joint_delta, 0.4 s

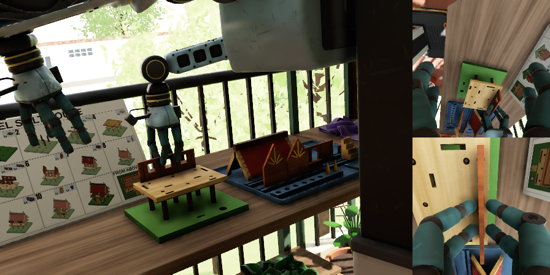R joints 70 11 -89 70 73 -81 71, 499 -14 131, -1 -1 -100, 98 -18 -1, 10, tips 18 -13 131, 19 13 131, -19 13 131, -19 -12 131. L joints 47 71 -47 115 88 -88 -137, 424 278 258, 2 -21 -98, 100 7 0, 112, tips 19 66 131, 19 -66 131, -19 -66 131, -19 66 131. Torso joints 798. Base. Camera -298 556 398, 73 -65 -23, -68 -73 -11

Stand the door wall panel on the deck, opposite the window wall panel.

R508505505512504489504504t500499500i500501500m500501500r500498500 L500500500500500500500499i500500500m500500500r500501500 B500500500
